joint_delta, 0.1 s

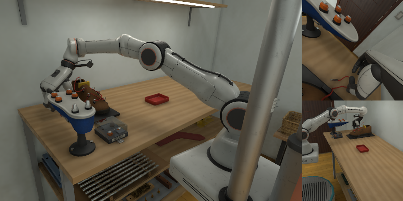R joints -25 60 38 5 94 -116, 680 421 36, 3 -6 -100, -29 96 -7, 4, tips 24 48 155, 25 86 157, 9 62 105, -14 57 94, -31 55 85. Torso joints 390. Base. Camera -253 597 445, 75 -55 -37, -58 -82 4

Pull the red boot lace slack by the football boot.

R501505494500506496501t501500500i500500500m500500500r500500499l500500500 B500500500
